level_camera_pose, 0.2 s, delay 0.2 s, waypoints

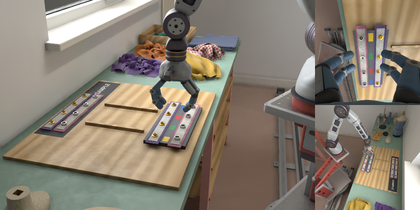R 54 463 1031, 0 100 0, -96 0 28, 60, tips 18 -38 138, 18 39 138, -18 39 139, -18 -39 139. Base. Camera 581, 0 41 91, 100 0 0
R513616508500600500404500528060t500500500i500500500m500500500r500500500 B500500500

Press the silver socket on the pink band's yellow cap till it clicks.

R511610513500600500404500528060t500499501m500499500r500501500
